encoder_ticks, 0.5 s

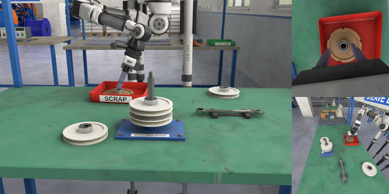R joints 76 102 -99 141 76 -94 -32, 564 -121 64, 10 -39 -91, -99 -15 -4, 65. Torso joints 659. Base. Camera 1656 139 358, -94 -13 -30, -14 99 -1
2907,3212,925,3656,2915,979,1686,65,659,0,0,2048

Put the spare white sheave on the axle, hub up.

2817,3169,1026,3649,2971,1055,1633,65,659,0,0,2048
